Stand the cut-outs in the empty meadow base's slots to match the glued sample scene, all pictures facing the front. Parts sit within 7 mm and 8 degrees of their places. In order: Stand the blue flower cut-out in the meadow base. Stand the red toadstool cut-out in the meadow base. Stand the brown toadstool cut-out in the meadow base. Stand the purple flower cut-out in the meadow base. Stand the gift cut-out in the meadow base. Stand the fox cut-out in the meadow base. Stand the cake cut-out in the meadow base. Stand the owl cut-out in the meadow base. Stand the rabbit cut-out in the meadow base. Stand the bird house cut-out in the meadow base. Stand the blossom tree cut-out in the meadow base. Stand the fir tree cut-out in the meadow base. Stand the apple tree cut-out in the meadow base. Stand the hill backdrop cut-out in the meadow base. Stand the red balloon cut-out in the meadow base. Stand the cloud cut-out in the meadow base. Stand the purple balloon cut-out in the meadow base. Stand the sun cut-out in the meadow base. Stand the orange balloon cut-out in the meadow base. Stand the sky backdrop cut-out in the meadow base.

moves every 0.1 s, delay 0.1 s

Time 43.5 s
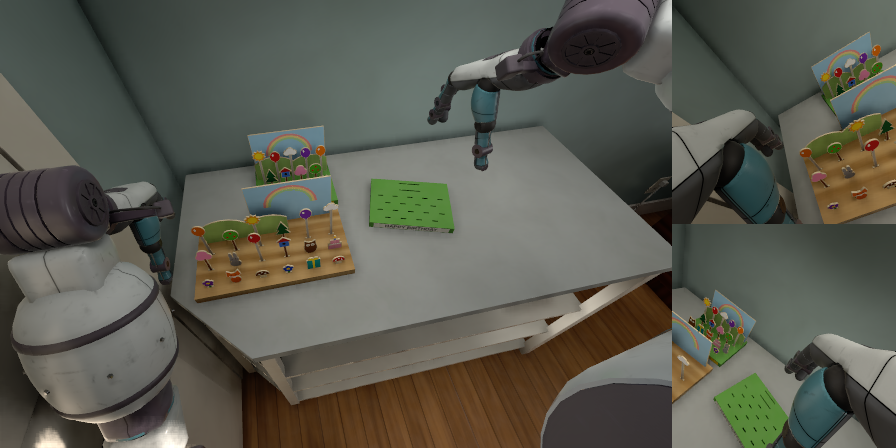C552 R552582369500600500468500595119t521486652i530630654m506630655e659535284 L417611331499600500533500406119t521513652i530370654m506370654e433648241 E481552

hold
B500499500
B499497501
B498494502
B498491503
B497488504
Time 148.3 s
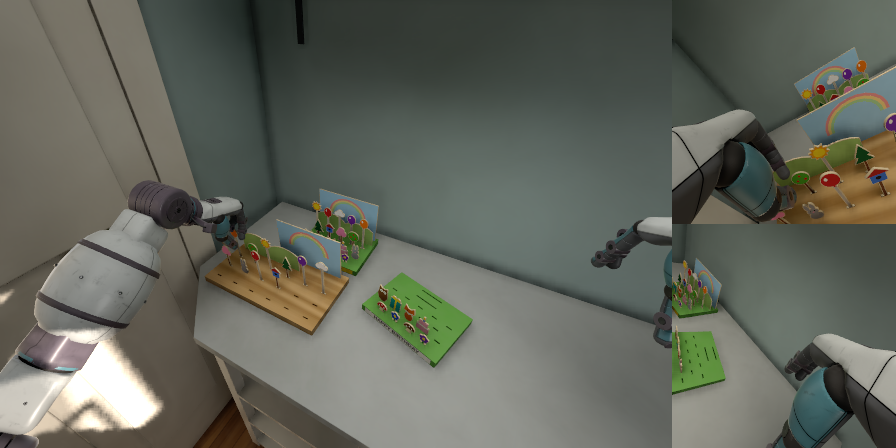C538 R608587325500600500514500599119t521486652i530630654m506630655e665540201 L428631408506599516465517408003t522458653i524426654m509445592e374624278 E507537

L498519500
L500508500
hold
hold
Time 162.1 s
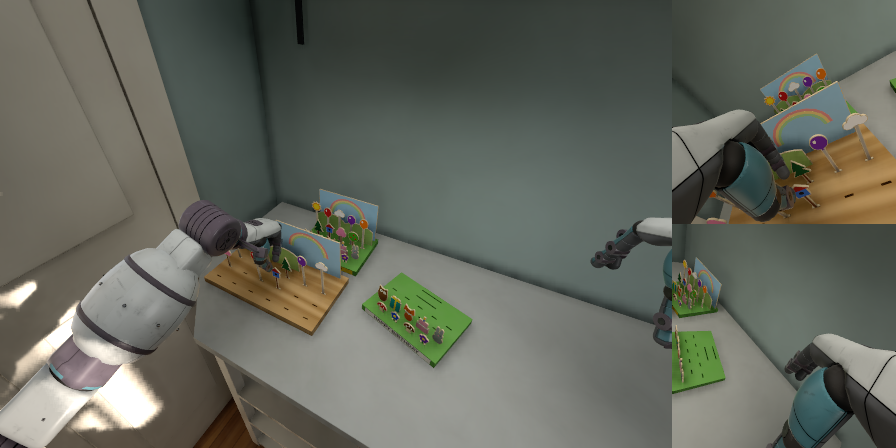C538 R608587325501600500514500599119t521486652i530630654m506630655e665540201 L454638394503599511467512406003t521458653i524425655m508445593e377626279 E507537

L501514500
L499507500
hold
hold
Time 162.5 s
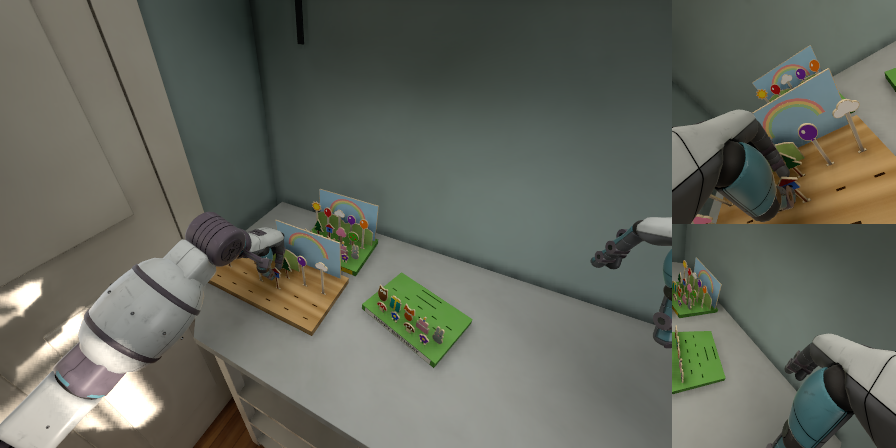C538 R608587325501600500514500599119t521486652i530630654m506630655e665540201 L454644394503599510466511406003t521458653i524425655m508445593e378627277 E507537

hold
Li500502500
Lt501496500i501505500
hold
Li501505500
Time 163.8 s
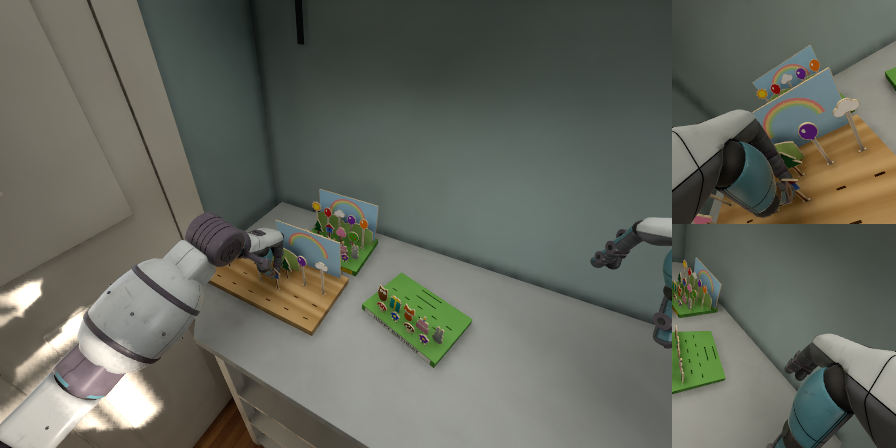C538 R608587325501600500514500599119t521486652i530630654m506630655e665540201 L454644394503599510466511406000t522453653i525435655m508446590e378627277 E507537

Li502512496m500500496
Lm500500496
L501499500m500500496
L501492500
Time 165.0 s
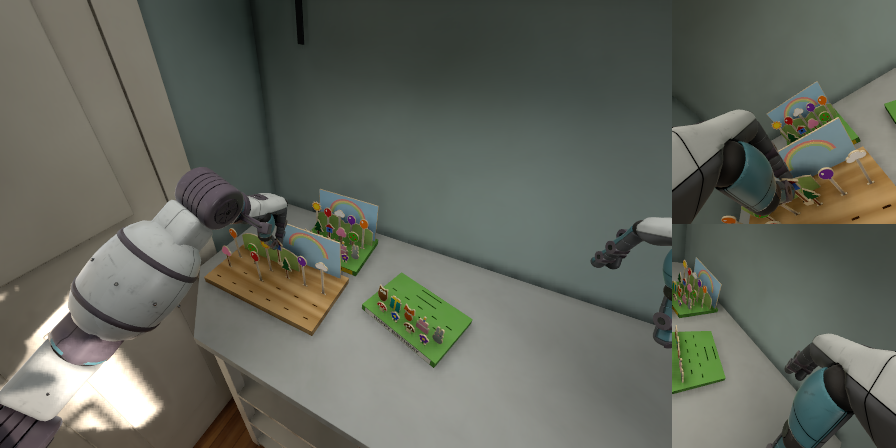C538 R608587325501600500514500599119t521486652i530630654m506630655e665539201 L461616393501599517462516409000t521452653i525435655m509445579e379621287 E507537

L547472489506504503500
L553485488506504502500
L556493489505504501500
L556502489503504500500t502489496m500499500
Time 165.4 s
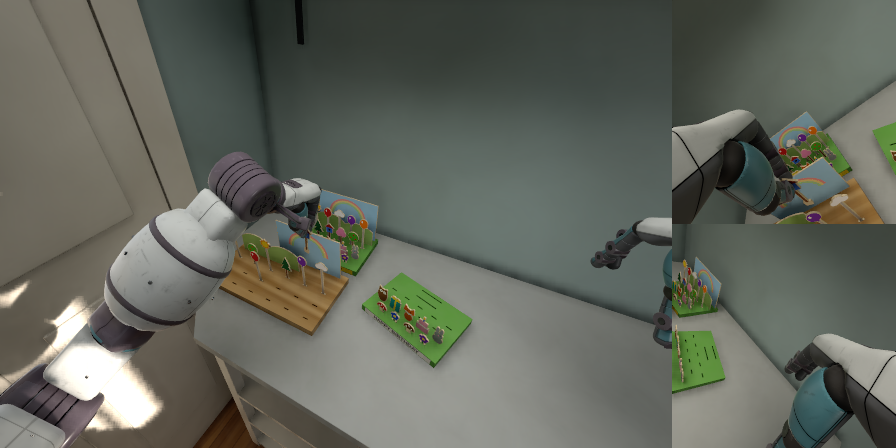C538 R608587325501600500514500599119t521486652i530630654m506630655e665539201 L477606389499597524457522412000t521452653i525435655m509445579e389620296 E507537

L555506489501504500500
L555511489498505499500e535507512
L555513490496505499500e536505511
L554514490495505498500e538505510
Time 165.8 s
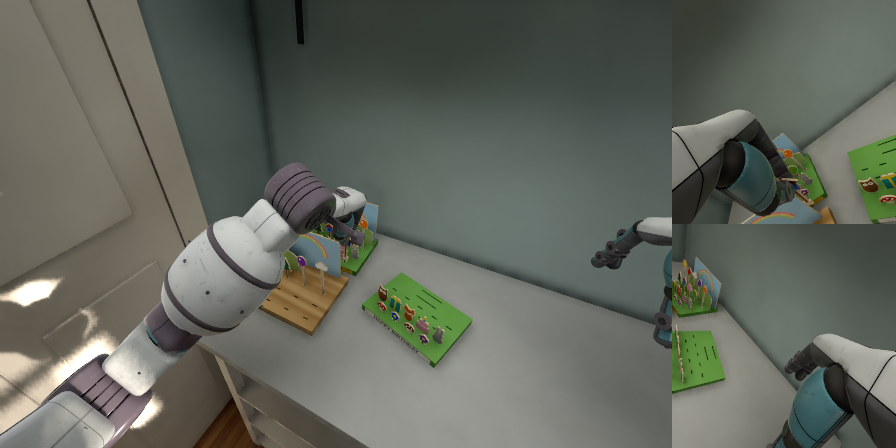C538 R608587325501600500514500599119t521486652i530630654m506630655e665539201 L504608384501597525451522416000t522452652i525435655m509444579e404623301 E507537

L554513490494505498500
L552517490493505498500
L550520491494505498500
L544530492495504498500
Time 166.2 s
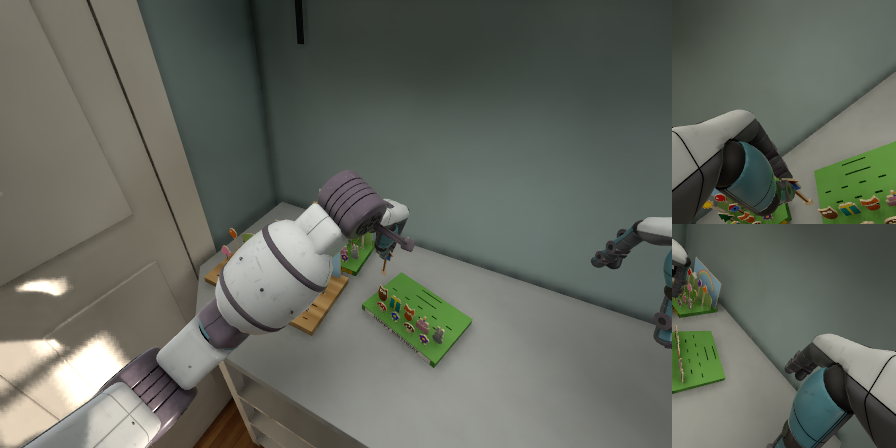C538 R608587325501600500514500599119t521486652i530630654m506630655e665539201 L526615379504599516445516418000t522452652i525435655m509444579e421625305 E507537

L537535494497504498500
L524537495498504499500
L513534497500503499500
L505527499
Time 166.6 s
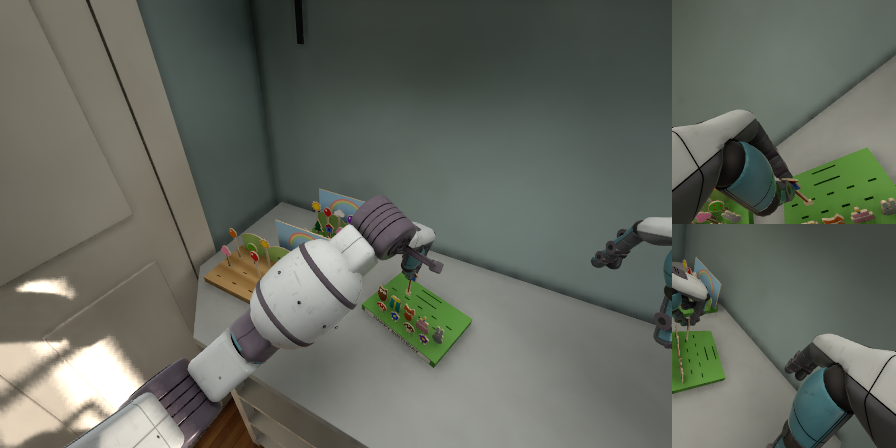C538 R608587325501600500514500599119t521486652i530630654m506630655e665540201 L540629376506599511441512420000t522452652i525435655m509444579e431629302 E507537

L501520500
L500510500
hold
L500500500
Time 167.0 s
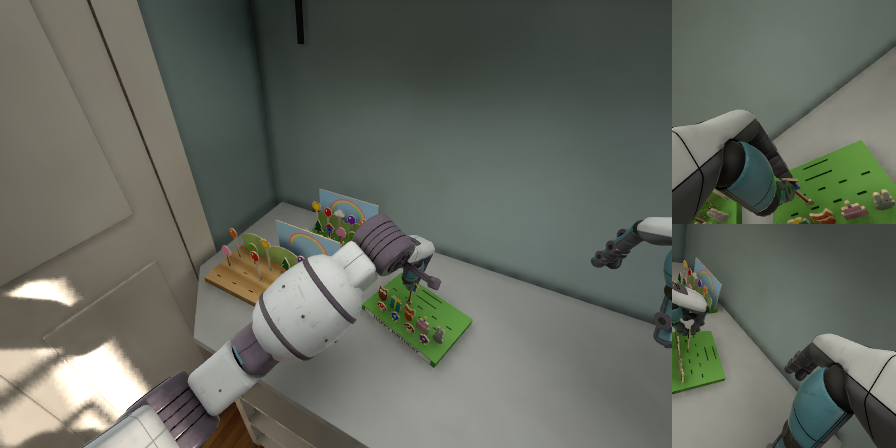C538 R608587325501600500514500599119t521486652i530630654m506630655e665540201 L541637376507599511441513421000t522452652i525435655m509444579e430633299 E507537

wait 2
L500504501499499501500
L500508502498499501500
L500511502498499501500
L500510502
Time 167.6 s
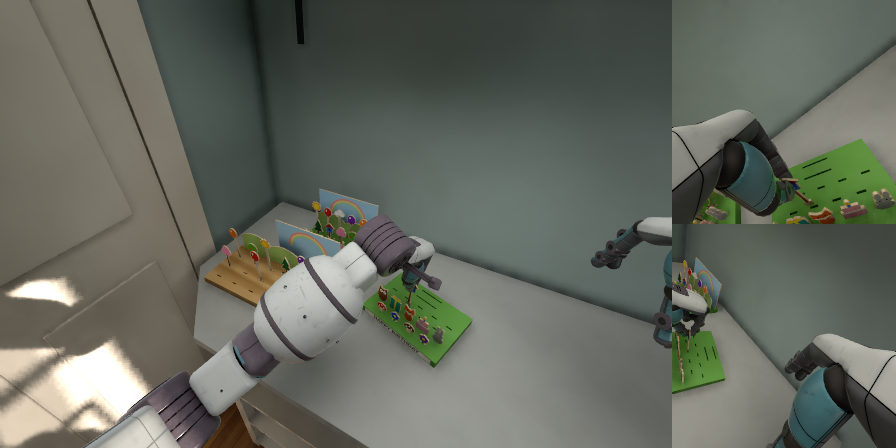C538 R608587325501600500514500599119t521486652i530630654m506630655e665540201 L541638376506599510441512420000t522452652i525435655m509444579e431633299 E507537

L500506500t503489497
hold
hold
hold
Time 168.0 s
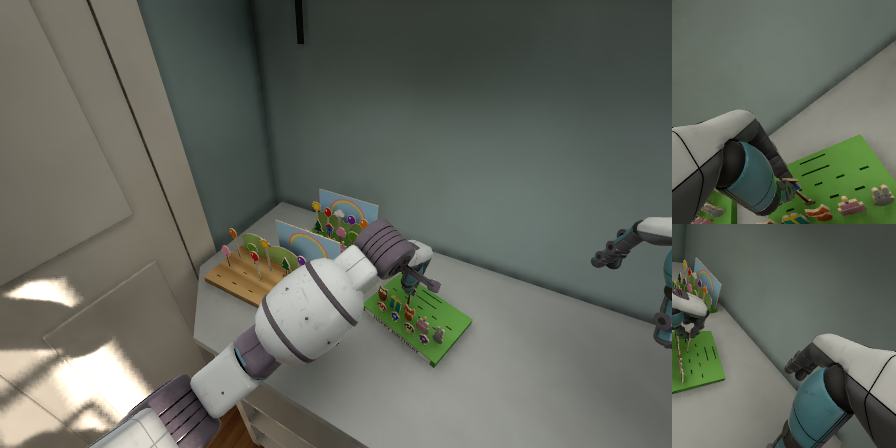C538 R608587325501600500514500599119t521486652i530630654m506630655e665540200 L541641377506599509441511420000t522452653i525435655m509444579e431633298 E507537

hold
L501501501
L501502501
L501502501
L500503501
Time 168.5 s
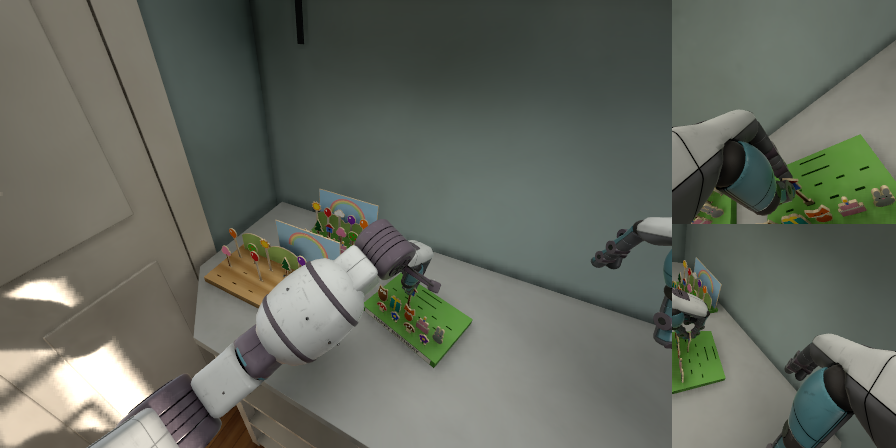C538 R608587325501600500514500599119t521486652i530630654m506630655e665540200 L541641377506599509441511420000t522452653i525435655m509444579e431633298 E507537

L500504501
L500505500500500501500
L501506500
L501506500e497499501
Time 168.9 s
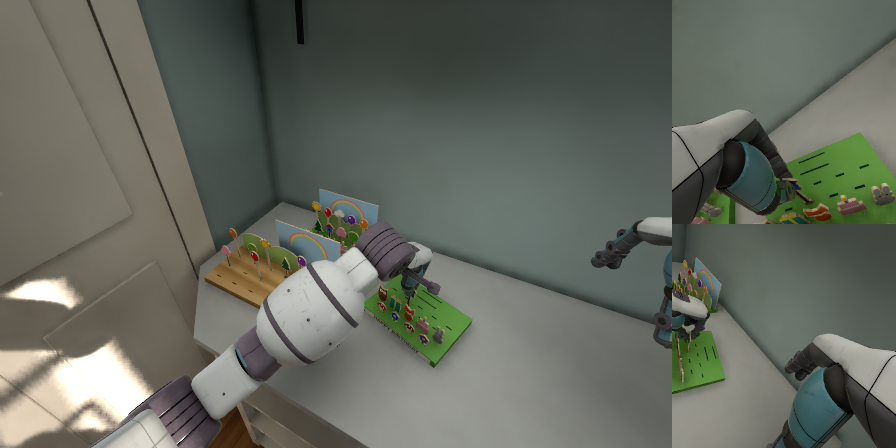C538 R608587325501600500514500599119t521486652i530630654m506630655e665540201 L541643377505599509441510420000t522452653i525435655m509444579e431634298 E507537

L500505500e496499500
L499503501
hold
hold
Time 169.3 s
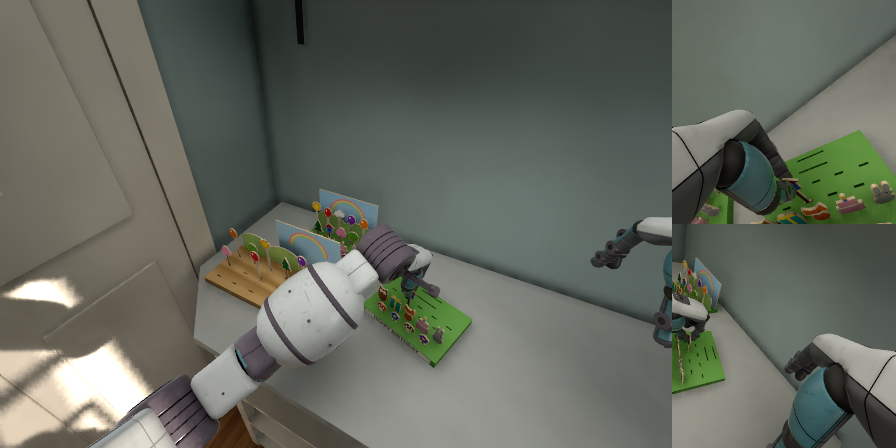C538 R608587325501600500514500599119t521486652i530630654m506630655e665540201 L541645378505599509441510420000t522452653i525435655m509444579e430634298 E507537

hold
Lt502491497i501508497
Lt501497499i500503499
Lt500501500i500499500
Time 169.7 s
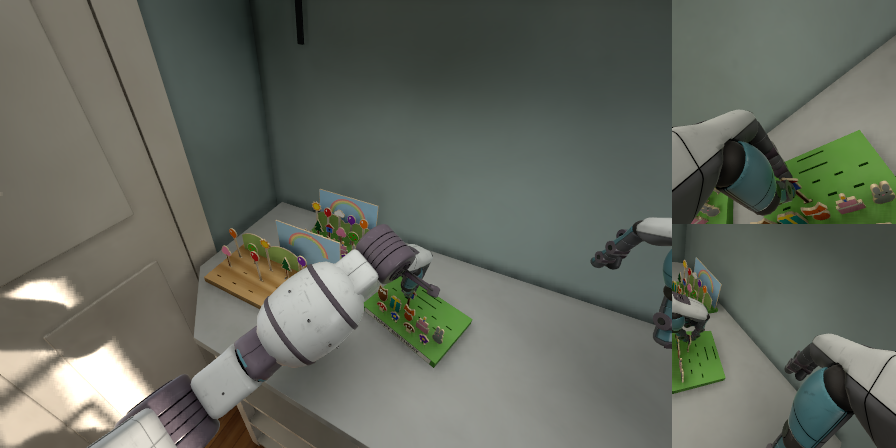C538 R608587325501600500514500599119t521486652i530630654m506630655e665540201 L541645377505599509441510420000t522452653i525434655m509444579e430634298 E507537

hold
Lt500501500
Lt500501500i500499500
Lt501503500i500498500
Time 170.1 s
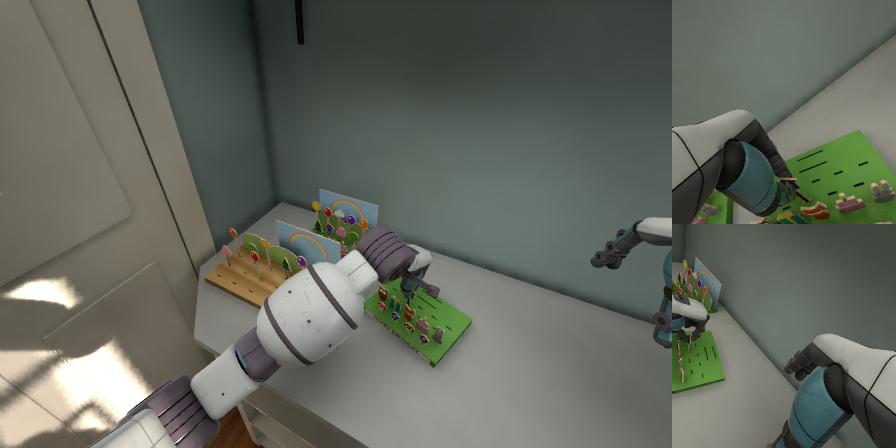C538 R608587325501600500514500599119t521486652i530630654m506630655e665540201 L541645377505599509441510420000t522454653i525433655m509444579e430634298 E507537

Lt500506500i499492499m500501503
Lm500501508
Lt500503500i499495500m500502509
Lt499500500m500500506
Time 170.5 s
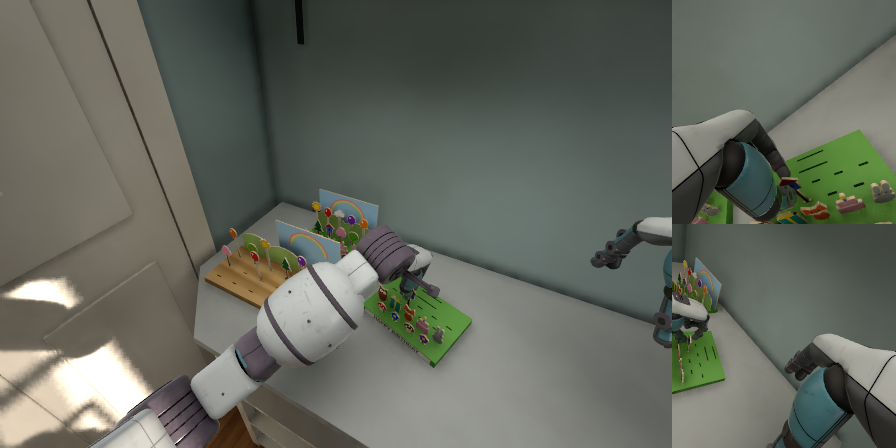C538 R608587325501600500514500599119t521486652i530630654m506630655e665540201 L541645377505599509441510420003t522459653i525426654m509445584e430634298 E507537

Lt500499500m500499504
Lm500500503
Lm500500503
hold
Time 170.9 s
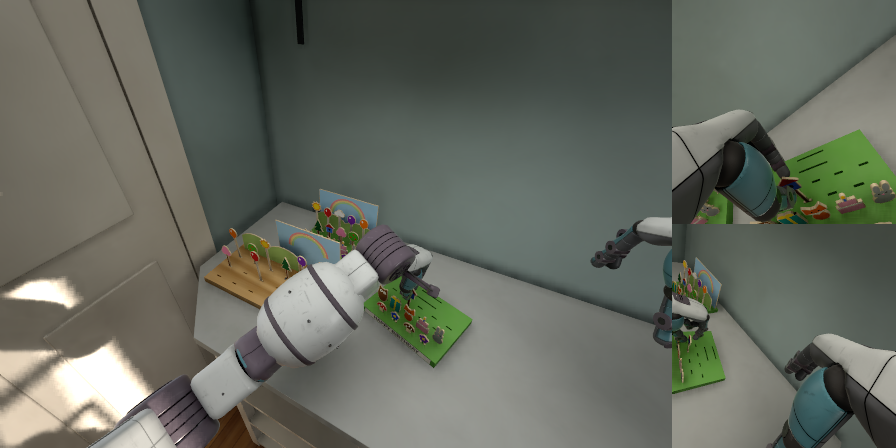C538 R608587325501600500514500599119t521486652i530630654m506630655e665540201 L541645377505599509441510420003t522459653i524425655m509445590e430634298 E507537

L500494500m500500502
L500486500m500500502
L499475500
L496468501
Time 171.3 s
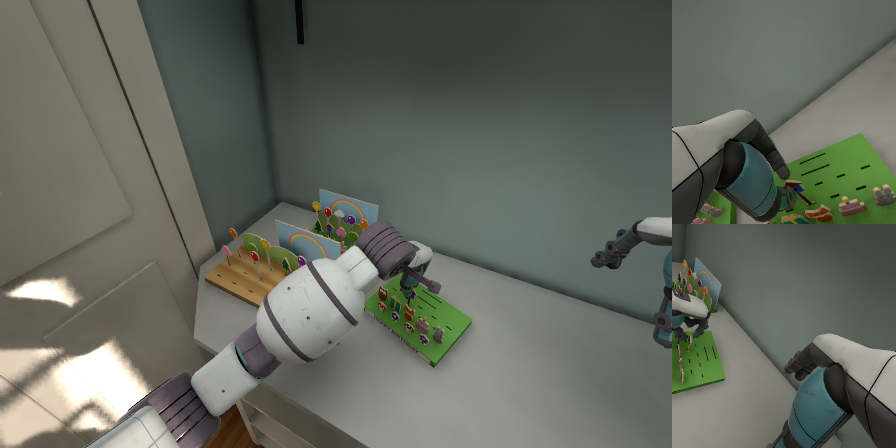C538 R608587325501600500514500599119t521486652i530630654m506630655e665540201 L541641377505599509441510420003t522459653i524426655m509446592e431633298 E507537

L487462504499499499500
L476460507498497499500
L462466512497497499500
L452476515496497499500
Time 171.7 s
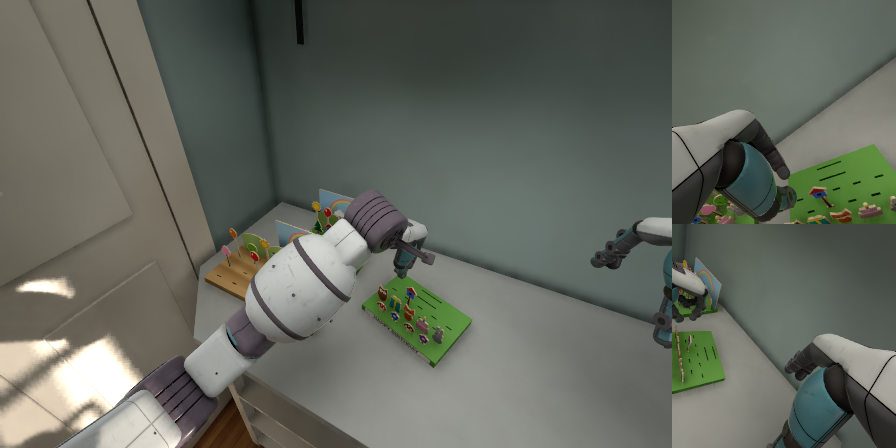C538 R608587325500600500514500599119t521486652i530630654m506630655e665540201 L534625379506599508444510418003t522459653i524426655m509446593e429629303 E507537

L446487517494497498500
L444494518494497498500
L444499518494497498500
L444500518494497498500
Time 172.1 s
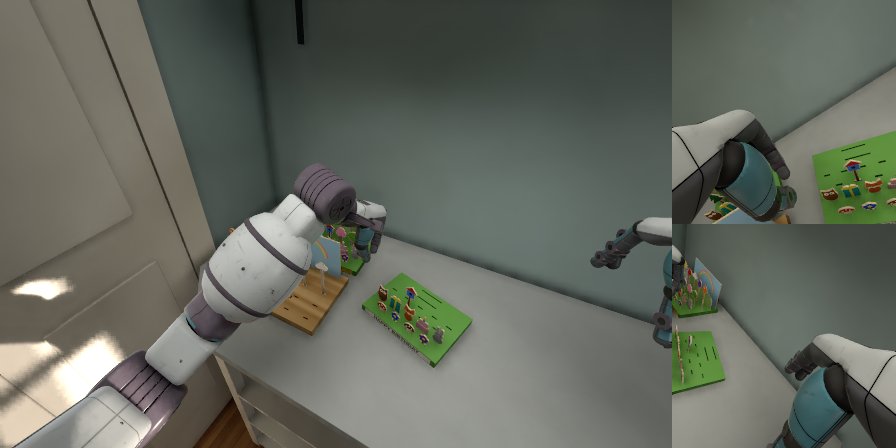C538 R608587325500600500514500599119t521486652i530630654m506630655e665540200 L512620386508600501447505415003t522459653i524426655m509446593e417625304 E507537

L444501518495497498500
L444501518497497499500e465492493
L444502517498497499500
L444500516500497499500
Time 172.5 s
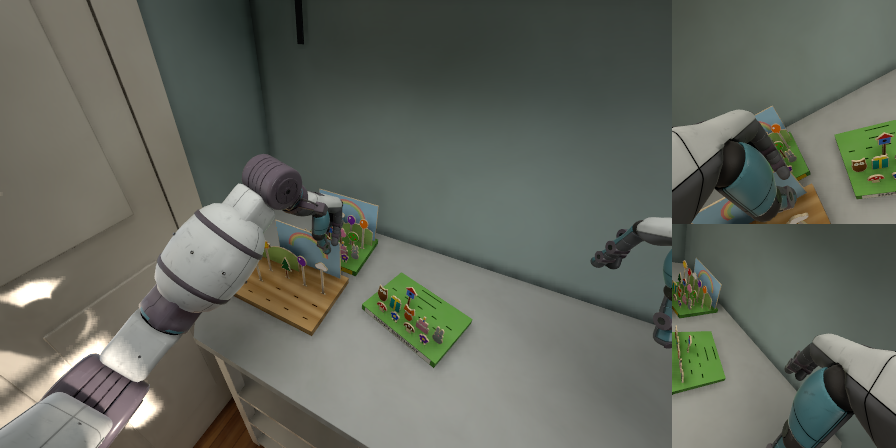C538 R608587325500600500514500599119t521486652i530630654m506630655e665540200 L491620392511599496450502413003t522459653i524426655m509446593e403623301 E507537

L445501516502496500500
L445501516503496501500
L445501515505496501500
L445500515506496501500
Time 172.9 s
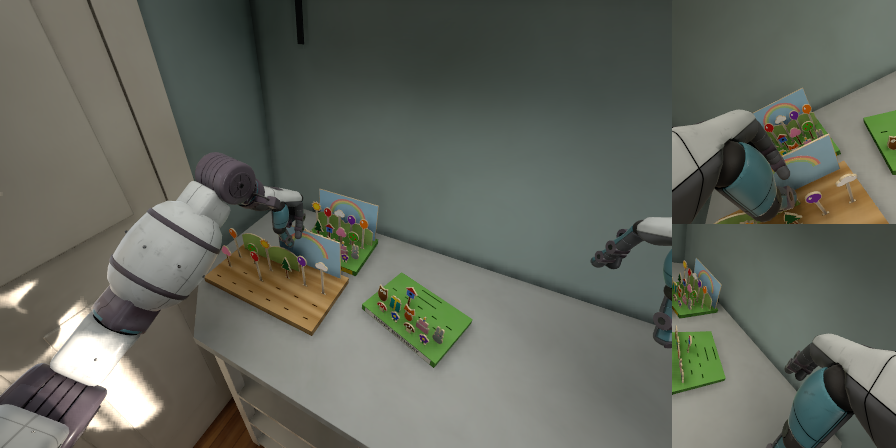C538 R608587325500600500514500599119t521486652i530630654m506630655e665540201 L465621400512599499455504411003t522459653i524426655m509446593e390620297 E507537

L445501515507496502500
L445501515508496502500
L445501515508496502500
L445502515507495502500
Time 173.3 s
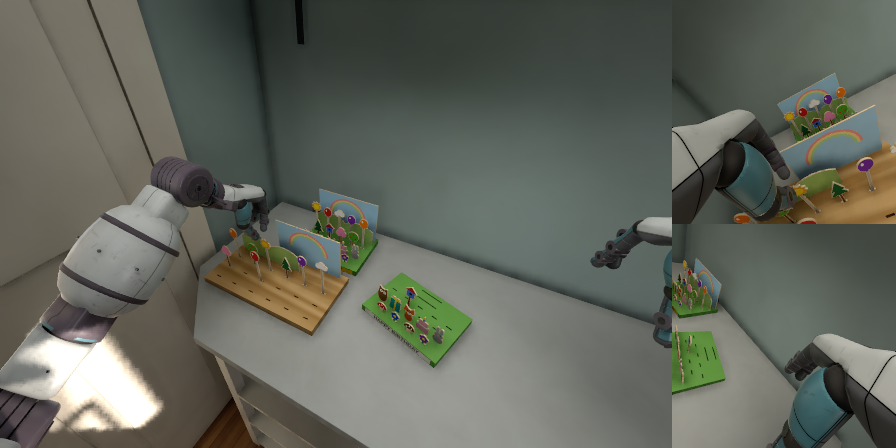C538 R608587325500600500514500599119t521486652i530630654m506630655e665540200 L442621407510599510460513409003t522459653i524426655m509446593e378618289 E507537

L446504515506495502500
L448508515505496502500
L456517513503497501500
L468525509502497500500
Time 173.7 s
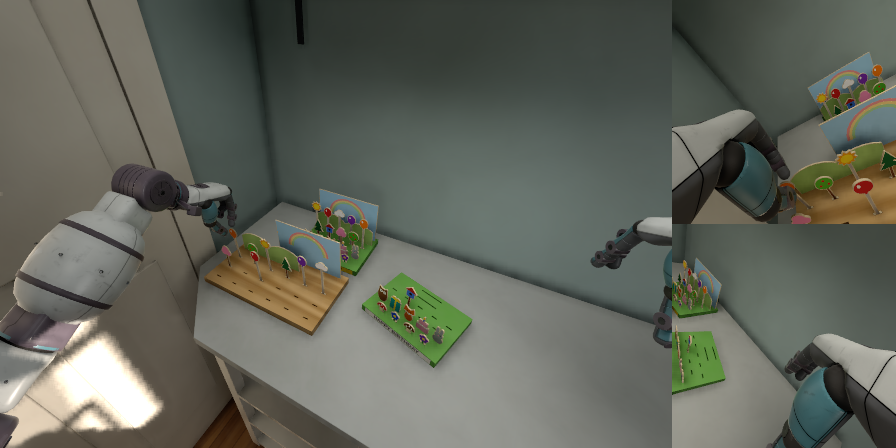C538 R608587325500600500514500599119t521486652i530630654m506630655e665540201 L420623414506598518465519408003t522459653i524426655m509446593e369616283 E507537

L482527505
L493523502501499501500
L499513501
L500506500
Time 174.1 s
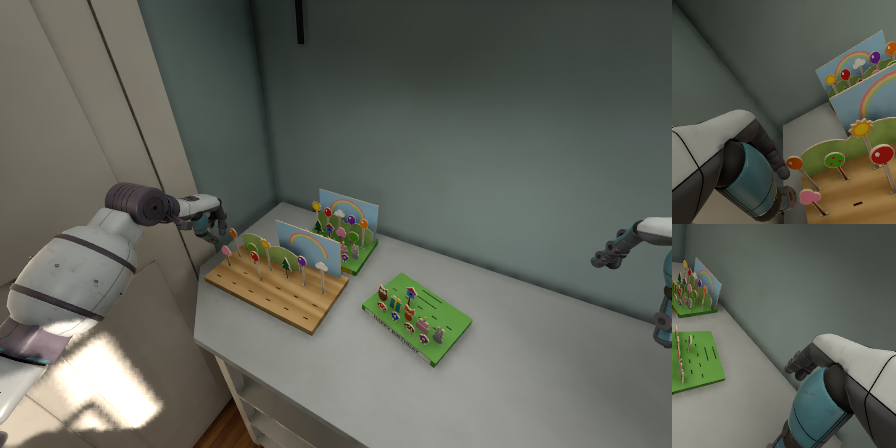C538 R608587325501600500514500599119t521486652i530630654m506630655e665540200 L413633416506598519467520408003t522459653i524426655m509446593e367617279 E507537

hold
hold
L502504499503500499500
L504509498505500498500
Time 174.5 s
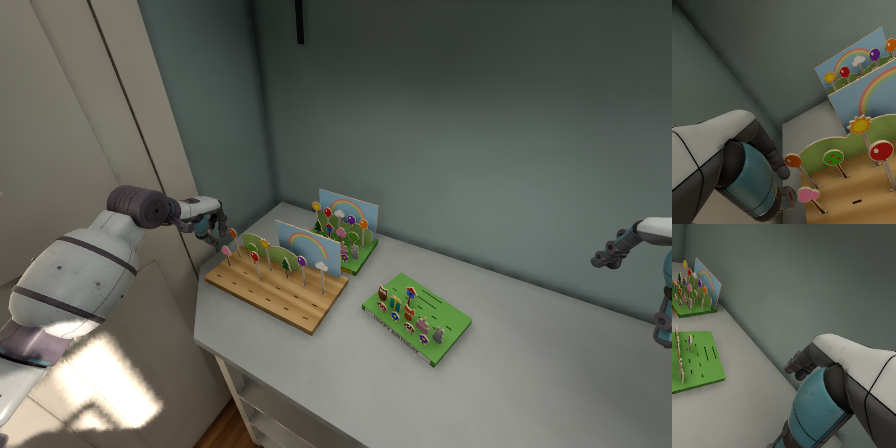C538 R608587325501600500514500599119t521486652i530630654m506630655e665540201 L413633416506598520468521408003t522459653i524426655m509446593e368618278 E507537

L505517496507500498500
L503520497507500498500
L502521498504500498500
L501517500
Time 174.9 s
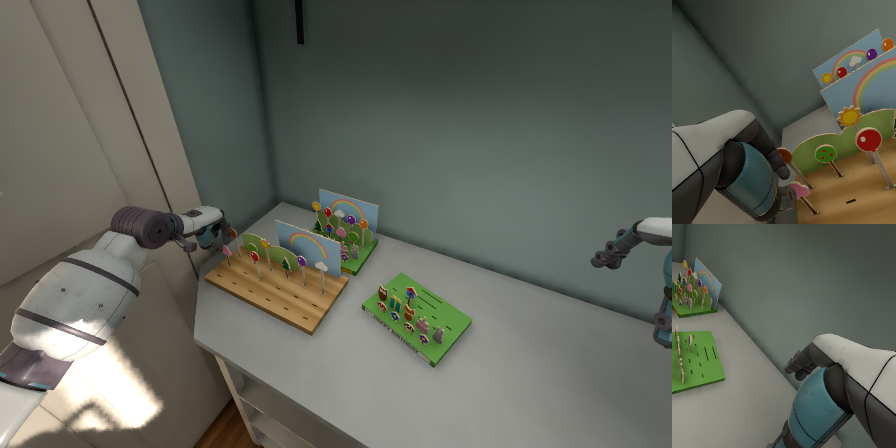C538 R608587325500600500514500599119t521486652i530630654m506630655e665540201 L414640415509595528468530410003t522459653i524426655m509446593e368623272 E507537

L501510500
hold
hold
hold
Lt500499500i500502500
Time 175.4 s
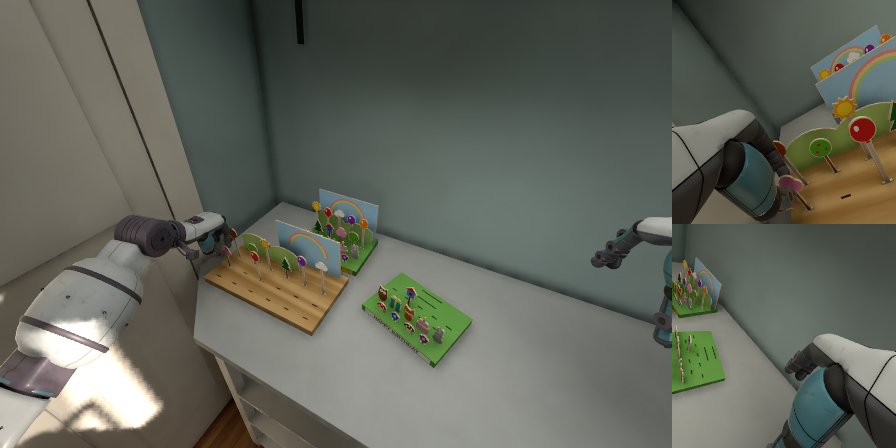C538 R608587325501600500514500599119t521486652i530630654m506630655e665540201 L415644415509595529468530410003t522459653i524426655m509446593e369624270 E507537

Lt500496500i500505500
hold
Lt500496500i501505500
Lt500496500i501505500
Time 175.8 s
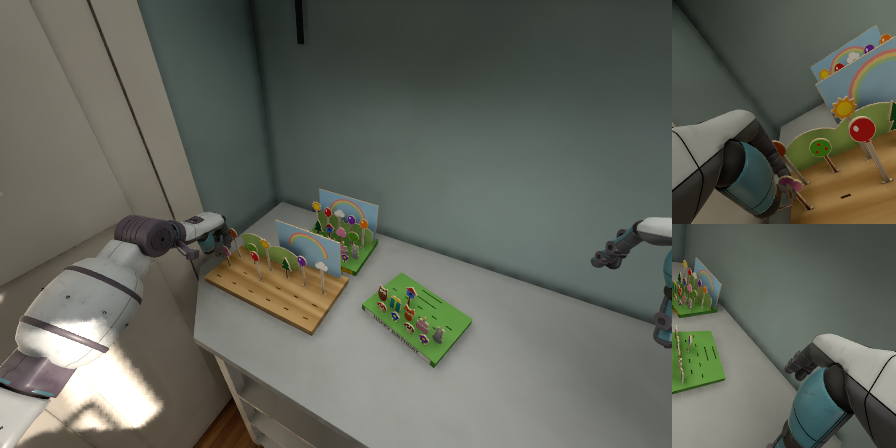C538 R608587325501600500514500599119t521486652i530630654m506630655e665540201 L415644415509595529468530410000t522456653i524429655m509446593e369624270 E507537

Li501505500
Lt499496500
Lt500498499i500504498
Lt501493498i501508497m500500497
